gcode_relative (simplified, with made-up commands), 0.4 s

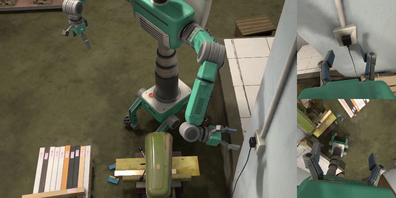R 507 -68 1137, 0 0 -100, 0 -100 0, 116. L 286 790 1007, -73 59 -33, 62 78 2, 70. Base. Camera 1058 1236 2330, -37 -51 -77, -77 63 -5

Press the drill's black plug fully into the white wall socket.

T1 G91 G1 X0.2 Y-0.3 Z-0.1
T2 G91 G1 X18.7 Y-14.7 Z8.7
